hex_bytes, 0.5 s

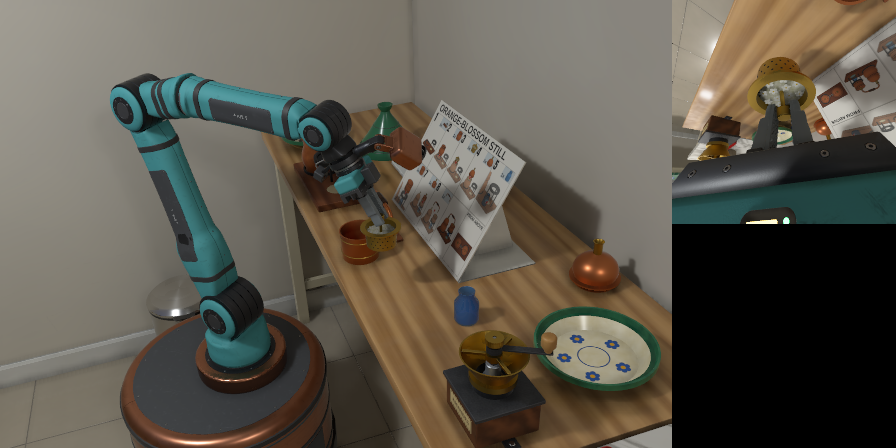R 31 690 1199, 43 89 -17, 35 1 94, 17. Camera 872, -4 50 86, 100 9 0

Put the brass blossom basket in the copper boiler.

A4DD0561068A80E52BEFB
